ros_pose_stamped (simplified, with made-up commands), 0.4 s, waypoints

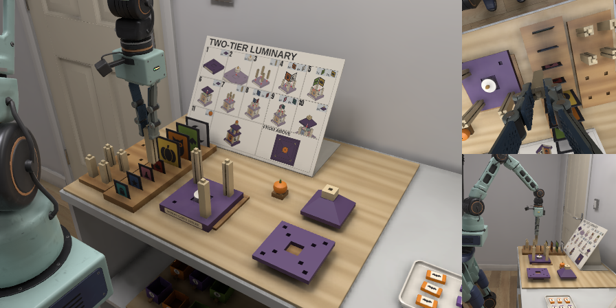R 450 157 981, 0 1 -100, -1 100 1, 17. Base. Camera -156 -507 1447, 69 50 -53, 57 -82 -3
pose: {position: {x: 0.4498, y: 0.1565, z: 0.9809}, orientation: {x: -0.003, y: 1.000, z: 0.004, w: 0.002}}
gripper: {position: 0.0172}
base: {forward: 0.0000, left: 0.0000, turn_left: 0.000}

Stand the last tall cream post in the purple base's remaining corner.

pose: {position: {x: 0.4185, y: 0.0771, z: 0.9602}, orientation: {x: -0.003, y: 1.000, z: 0.000, w: -0.001}}
gripper: {position: 0.0084}
base: {forward: -0.0002, left: 0.0000, turn_left: 0.000}
